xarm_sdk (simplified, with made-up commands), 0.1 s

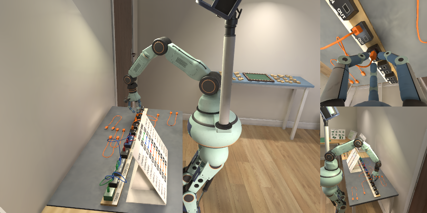R 472 -206 85, -18 1 -98, 48 -87 -10, 25, tips 0 -21 146, 18 10 146, -18 10 147. Base. Camera 201 1372 843, 6 -91 -41, -100 -8 4
arm.set_servo_cartesian([472.3, -205.8, 85.2, -174.3, 8.8, 30.0])
arm.set_gripper_position(149)
arm.move_thumb(0.0, -20.6, 146.4)
arm.move_index(17.7, 10.0, 146.4)
arm.move_middle(-17.8, 10.1, 146.9)
base.move(0.0, 0.0, 0.0)

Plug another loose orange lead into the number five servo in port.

arm.set_servo_cartesian([468.7, -205.3, 88.6, -179.5, 0.6, 29.8])
arm.move_index(17.7, 9.8, 146.7)
